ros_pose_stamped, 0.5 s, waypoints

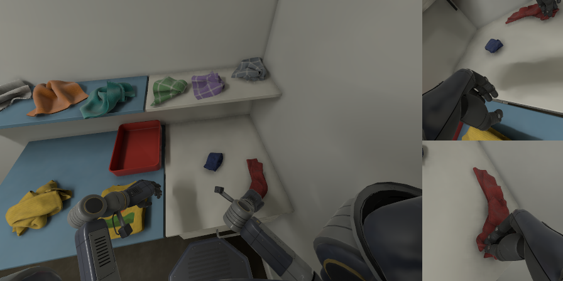R 289 -200 776, 1 -1 -100, 57 -82 1, 0, tips 14 40 125, 22 49 125, 4 50 126, -12 47 121, -27 49 110. L 349 172 851, 6 -7 -100, -64 76 -9, 23, tips 15 -28 124, 21 -66 125, 4 -66 125, -12 -66 121, -28 -68 109. Base. Head -10 52. Camera 110 -18 1490, 60 -10 -79, -17 -98 0
right_pose: {position: {x: 0.2885, y: -0.2003, z: 0.7758}, orientation: {x: 0.954, y: 0.300, z: 0.002, w: 0.007}}
right_gripper: {position: 0.0000}
right_thumb: {thumb_x: 0.0145, thumb_y: 0.0395, thumb_z: 0.1254}
right_index: {index_x: 0.0217, index_y: 0.0495, index_z: 0.1253}
right_middle: {middle_x: 0.0041, middle_y: 0.0496, middle_z: 0.1257}
right_ring: {ring_x: -0.0125, ring_y: 0.0472, ring_z: 0.1212}
right_little: {little_x: -0.0271, little_y: 0.0489, little_z: 0.1097}
left_pose: {position: {x: 0.3486, y: 0.1720, z: 0.8512}, orientation: {x: -0.342, y: 0.938, z: -0.043, w: 0.018}}
left_gripper: {position: 0.0233}
left_thumb: {thumb_x: 0.0153, thumb_y: -0.0276, thumb_z: 0.1241}
left_index: {index_x: 0.0212, index_y: -0.0657, index_z: 0.1248}
left_middle: {middle_x: 0.0040, middle_y: -0.0661, middle_z: 0.1251}
left_ring: {ring_x: -0.0125, ring_y: -0.0664, ring_z: 0.1214}
left_little: {little_x: -0.0278, little_y: -0.0683, little_z: 0.1094}
base: {forward: 0.0000, left: 0.0000, turn_left: 0.000}
head: {pan: -0.174, tilt: 0.906}

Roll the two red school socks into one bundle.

right_pose: {position: {x: 0.2862, y: -0.1979, z: 0.7727}, orientation: {x: 0.954, y: 0.300, z: 0.000, w: 0.006}}
right_thumb: {thumb_x: 0.0207, thumb_y: 0.0837, thumb_z: 0.0990}
right_index: {index_x: 0.0181, index_y: 0.0256, index_z: 0.1127}
right_middle: {middle_x: 0.0049, middle_y: 0.0367, middle_z: 0.1188}
right_ring: {ring_x: -0.0125, ring_y: 0.0475, ring_z: 0.1216}
right_little: {little_x: -0.0271, little_y: 0.0493, little_z: 0.1096}
left_pose: {position: {x: 0.3487, y: 0.1718, z: 0.8512}, orientation: {x: -0.342, y: 0.938, z: -0.042, w: 0.018}}
left_gripper: {position: 0.0236}
left_thumb: {thumb_x: 0.0152, thumb_y: -0.0276, thumb_z: 0.1241}
left_middle: {middle_x: 0.0039, middle_y: -0.0655, middle_z: 0.1247}
left_ring: {ring_x: -0.0124, ring_y: -0.0664, ring_z: 0.1214}
left_little: {little_x: -0.0274, little_y: -0.0679, little_z: 0.1088}
base: {forward: 0.0000, left: -0.0001, turn_left: 0.000}
